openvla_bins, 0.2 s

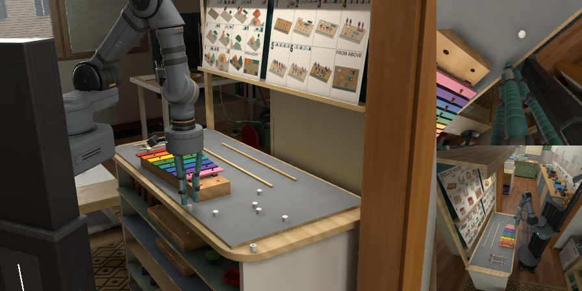R -82 142 1328, 4 95 31, 49 25 -84, 24. Base. Camera 586, -4 -95 -31

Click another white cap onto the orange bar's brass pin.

128 128 128 128 128 128 47 128 128 128
